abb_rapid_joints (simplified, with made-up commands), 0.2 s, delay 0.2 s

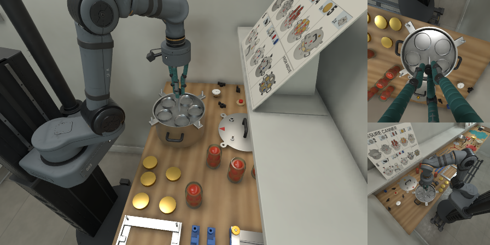R joints -35 -26 8 104 -24 82 -33, 336 349 220, -1 -2 -100, -94 34 0, 21. Torso joints 711. Base. Camera 597 -248 712, -27 65 -72, 94 34 -4
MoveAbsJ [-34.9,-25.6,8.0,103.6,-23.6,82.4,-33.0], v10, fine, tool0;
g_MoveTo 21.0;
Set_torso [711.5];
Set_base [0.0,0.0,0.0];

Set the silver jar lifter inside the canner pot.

MoveAbsJ [-34.1,-26.6,12.9,114.8,-16.8,62.6,-26.1], v300, fine, tool0;
g_MoveTo 10.7;
Set_base [0.1,-0.1,0.0];
